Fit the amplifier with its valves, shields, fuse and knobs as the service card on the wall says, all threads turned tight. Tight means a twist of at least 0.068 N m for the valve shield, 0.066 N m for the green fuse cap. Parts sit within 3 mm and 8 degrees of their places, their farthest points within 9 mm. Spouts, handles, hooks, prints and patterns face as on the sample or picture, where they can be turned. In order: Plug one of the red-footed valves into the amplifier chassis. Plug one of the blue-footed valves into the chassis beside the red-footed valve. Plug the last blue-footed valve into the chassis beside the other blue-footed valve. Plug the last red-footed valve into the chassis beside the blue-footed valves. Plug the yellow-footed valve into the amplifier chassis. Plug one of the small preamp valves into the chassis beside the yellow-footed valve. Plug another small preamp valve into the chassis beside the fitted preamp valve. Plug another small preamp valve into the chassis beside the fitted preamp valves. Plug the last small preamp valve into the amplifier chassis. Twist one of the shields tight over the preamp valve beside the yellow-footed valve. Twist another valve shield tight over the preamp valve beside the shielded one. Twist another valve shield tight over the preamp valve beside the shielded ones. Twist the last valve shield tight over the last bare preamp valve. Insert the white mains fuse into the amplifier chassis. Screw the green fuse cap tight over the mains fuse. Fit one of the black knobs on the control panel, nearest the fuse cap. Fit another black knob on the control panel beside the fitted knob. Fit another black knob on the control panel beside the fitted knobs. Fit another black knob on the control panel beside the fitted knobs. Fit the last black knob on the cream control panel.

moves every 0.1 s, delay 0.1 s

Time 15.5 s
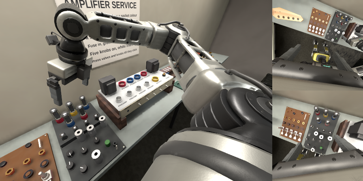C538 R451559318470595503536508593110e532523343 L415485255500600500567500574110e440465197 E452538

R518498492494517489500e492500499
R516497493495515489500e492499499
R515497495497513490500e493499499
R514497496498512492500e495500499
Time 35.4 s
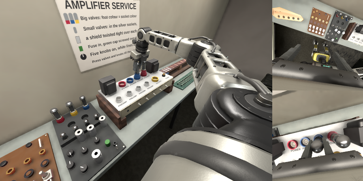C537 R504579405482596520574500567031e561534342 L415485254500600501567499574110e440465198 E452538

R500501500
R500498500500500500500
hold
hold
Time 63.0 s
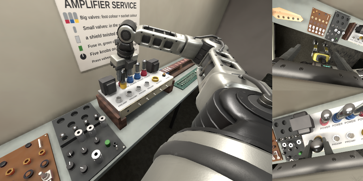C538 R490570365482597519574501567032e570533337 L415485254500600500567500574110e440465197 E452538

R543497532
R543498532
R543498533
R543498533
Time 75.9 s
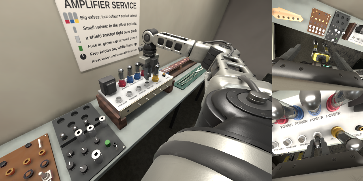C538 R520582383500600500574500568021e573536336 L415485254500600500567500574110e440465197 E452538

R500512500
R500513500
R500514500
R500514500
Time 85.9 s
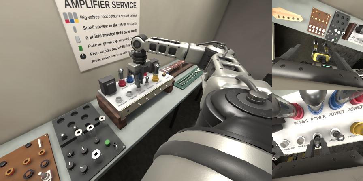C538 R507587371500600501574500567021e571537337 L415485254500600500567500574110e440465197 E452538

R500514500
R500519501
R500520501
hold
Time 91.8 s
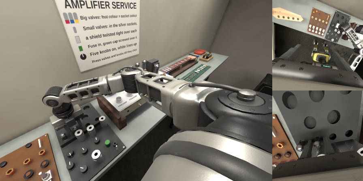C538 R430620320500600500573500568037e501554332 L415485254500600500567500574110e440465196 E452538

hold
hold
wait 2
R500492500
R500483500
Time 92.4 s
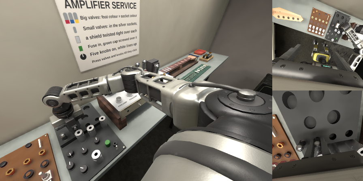C538 R430619320500600500573500568021e501554332 L415485254500600500567500574110e440465196 E452538

R502473502
R506468504
R517467512
R528469520
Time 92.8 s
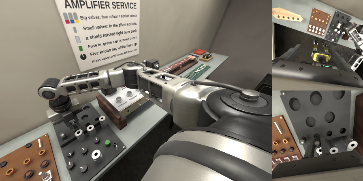C538 R432607321500600500573500568021e505548335 L415485254500600500567500574110e440465197 E452538

R535472526
R537476526e539485516
R538478527
R538479527
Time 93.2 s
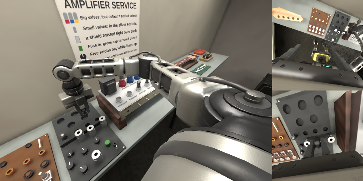C538 R447595332499600500573501568021e521542342 L415485254500600500567500574110e440465197 E452538

R538478527
R539479527
R539479526
R540480526
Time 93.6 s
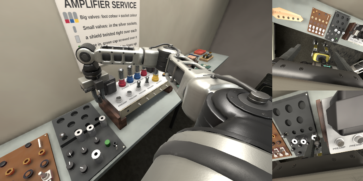C538 R466585345500600500573501568021e538538344 L415485254500600500567500574110e440465197 E452538

R541483525
R543487524e538492496
R544492522
R541497520
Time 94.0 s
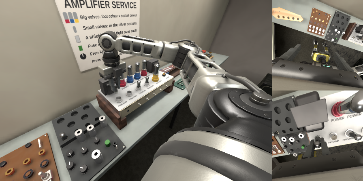C538 R483579354500600500573501568021e555536342 L415485255500600500567500574110e440465197 E452538

R529505514
R515510508
R506508503
hold
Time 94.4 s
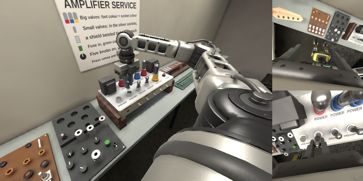C538 R493581359500600499573500568021e562536340 L415485254500600500567500574110e440465197 E452538

hold
hold
R500505499501500500500
R500510499
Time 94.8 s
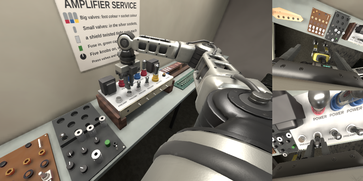C538 R494582359500600500573500568021e563536340 L415485254500600500567500574110e440465197 E452538

R501513499
R501513500
R500514500
R500514500
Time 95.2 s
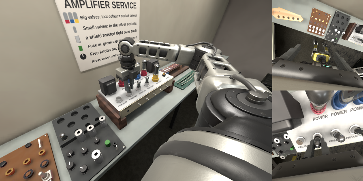C538 R494588359500600500573500568021e563538340 L415485254500600500567500574110e440465197 E452538

R500514500
R500520500
R500520500
R500520501
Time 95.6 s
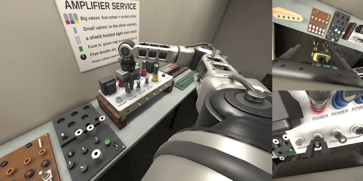C537 R494589360500600501573499568021e563538341 L415485254500600501567500574110e440465197 E452538

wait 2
R500512501
R500505501
R500501501
R500498500
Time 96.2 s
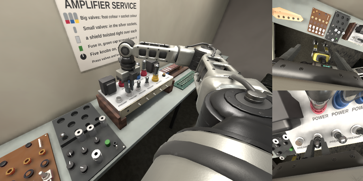C538 R494588359500600500573500568021e563538340 L415485254500600500567500574110e440465197 E452538

hold
hold
hold
R500498500500500500510
hold
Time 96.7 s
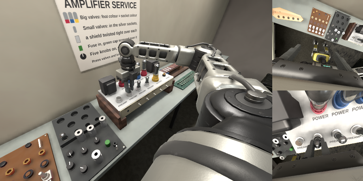C538 R494588359500600500573500568029e563538340 L415485255500600500567500574110e440465197 E452538

hold
hold
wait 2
R500491500
R500481500
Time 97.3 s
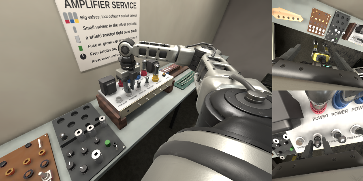C538 R494587359500600500573500568031e563538340 L415485254500600500567500574110e440465197 E452538

R500474500
R498473499
R487480492e488493505
R475491484e479495507
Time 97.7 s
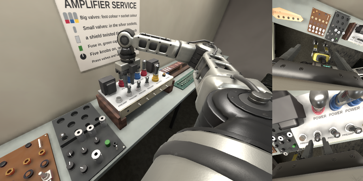C538 R493576359500600500573500568031e560535341 L415485254500600500567500574110e440465197 E452538

R464503476e470500509
R458512472e464503508
R456517471e461504506
R456518471
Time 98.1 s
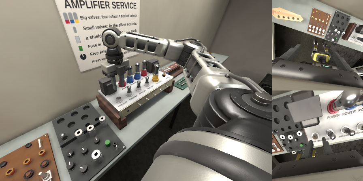C538 R477578348501600500573500568031e546536344 L415485254500600500567500574110e440465197 E452538

R456519471
R457519471
R457519472
R457519472
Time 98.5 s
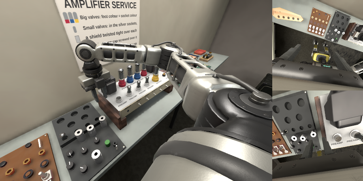C538 R458587335501600500573500568031e526539343 L415485254500600500567500574110e440465197 E452538

R457519471
R457520471e457506486
R457520472
R457520472
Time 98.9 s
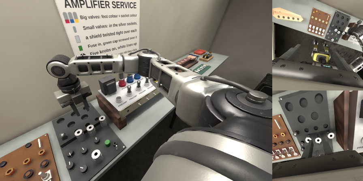C538 R439595323501600500573499568031e507543337 L415484254500600500567500574110e440465197 E452538

R459523473
R463525476
R475523483
R487519492
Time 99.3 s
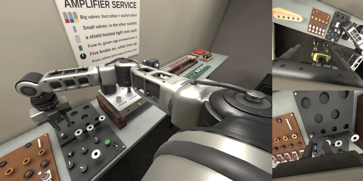C538 R422605312501600500573499568031e492548327 L415484254500600500567500574110e440465197 E452538

R496510498
R500504500
hold
hold
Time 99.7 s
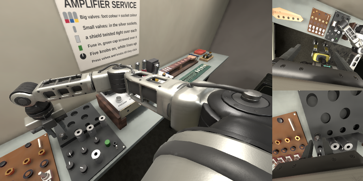C538 R420609311500600500573500568031e491549326 L415484255500600500567500574110e440465197 E452538

R499507501500501500500
R499515502
R499519501500501501500
R500518500
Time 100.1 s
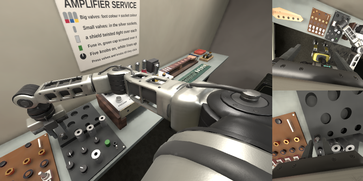C538 R420614311500600500574500567031e491552325 L415484254500600500567500574110e440465197 E452538

R500513500
R500508500e499499499
Re500498500
hold
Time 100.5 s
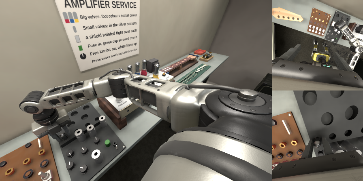C538 R420618311499600500574500567031e491553325 L415485255500600500567500574110e440465197 E452538

R500500500500500500469
hold
hold
hold
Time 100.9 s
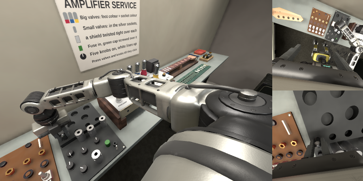C538 R420618311499600500574500567021e491553325 L415485254500600500567500574110e440465197 E452538

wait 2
R500491500
R501481500
R504473502
R509469505
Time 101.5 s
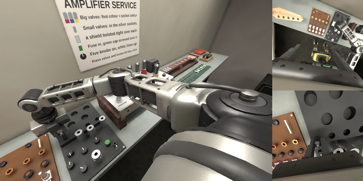C538 R420613311499600500574500567021e492550326 L415485254500600500567500574110e440465197 E452538

R523470513
R536474521
R543478526e540488526
R545480527500500499500e542486523
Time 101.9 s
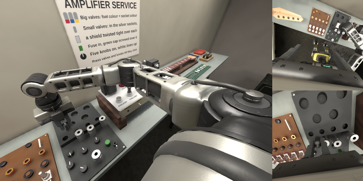C538 R432601318499600500574501567021e505545336 L415485254500600500567500574110e440465197 E452538

R545482527
R545483528
R545482528
R544481528
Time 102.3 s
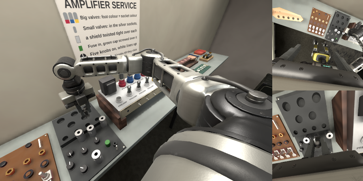C538 R451593330499600501574500567021e525541343 L415485254500600500567500574110e440465197 E452538

R543479527
R542478526
R541477525
R538479523e535489498
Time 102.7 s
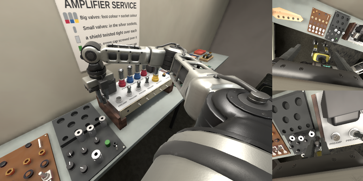C538 R470583341499600500574500567021e544538344 L415485254500600500567500574110e440465197 E452538

R527490517
R516502509
R507505504
hold
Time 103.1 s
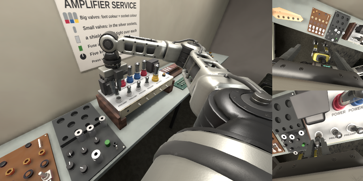C538 R480580347500600500574500567021e552536343 L415485254500600500567500574110e440465197 E452538

hold
hold
R500505500
R500510500
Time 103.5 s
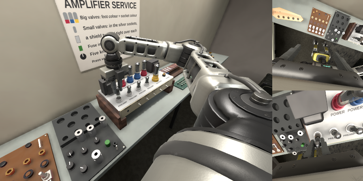C538 R481581348500600500574500567021e552536343 L415485254500600500567500574110e440465197 E452538

R500514500
R500515500
R500515500501501500500
R500514500
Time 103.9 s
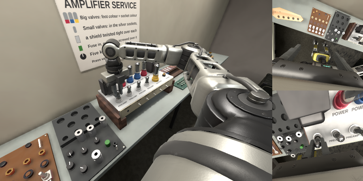C538 R481587348500600501575500566021e553538343 L415485254500600500567500574110e440465197 E452538

R500514500500500500500
R500518500
R500520500
hold
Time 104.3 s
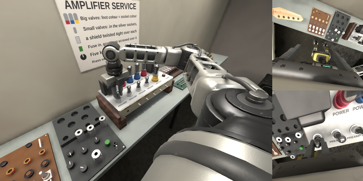C537 R480588348500600501575499566021e552539344 L415485254500600501567500574110e440465197 E452538

hold
R500512500
R500505500
R500501500
R500499500
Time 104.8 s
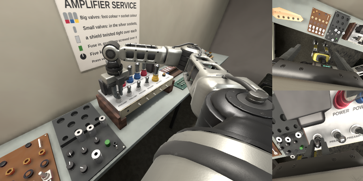C538 R481587348500600501575500566021e553539343 L415485254500600500567500574110e440465197 E452538

R500498500
hold
hold
R500498500500500500510
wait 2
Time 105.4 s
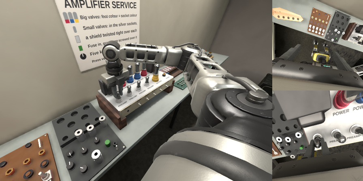C538 R481587348500600501575500566031e553539343 L415485255500600500567500574110e440465197 E452538

hold
hold
hold
R500493500
R500484500
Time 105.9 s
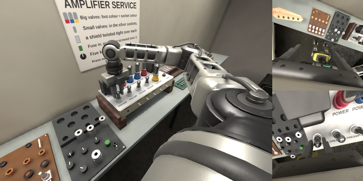C538 R481586348500600501575500566031e552538343 L415485254500600500567500574110e440465197 E452538

R500476500500498500500
R498474499500495500500
R490482497500491500500e489492503
R482493494500487500516e482495503
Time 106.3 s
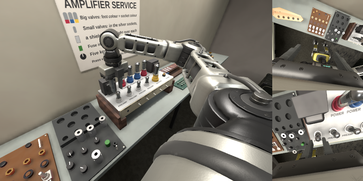C538 R479576347500600501570500572031e550535344 L415485254500600500567500574110e440465197 E452538

R477503492500483500500e478500504
R476510491500482500500e477502502
R478514489500482500500
R481517488500482500500
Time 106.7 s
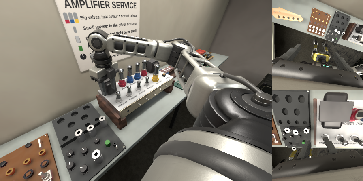C538 R469580343500600501549500587047e541536344 L415485254500600500567500574110e440465196 E452538

R484521487500482500500
R487522486500482500500
R489523486500482500500
R490524487500482500500
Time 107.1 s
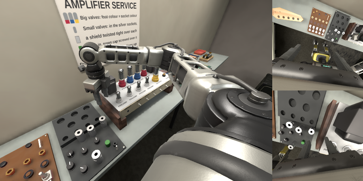C538 R463589337500600500523500597047e535540344 L415485254500600500567500574110e440465196 E452538

R491525488500482500500
R493526489500482500500
R496527492500482500500
R498527494500483500500
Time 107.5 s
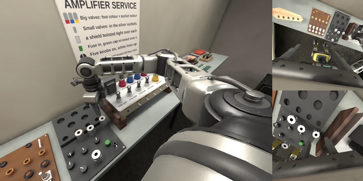C538 R460600333500600500496500600047e531545344 L415485254500600500567500574110e440465197 E452538

R500523497500485500500
R500519499500488500500
R500511500
R500503500500498500500
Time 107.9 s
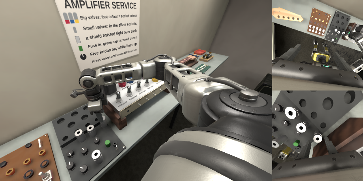C538 R460609332500600500479500598047e531548343 L415485254500600500567500574110e440465196 E452538

hold
hold
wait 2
R500507500499501501500
R499515501e502502500
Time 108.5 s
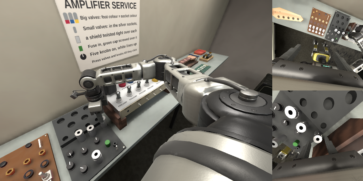C538 R460609332500600500478500598047e531549343 L415485254500600500567500574110e440465196 E452538

R500519501
R499518500
R500514499
R500508500
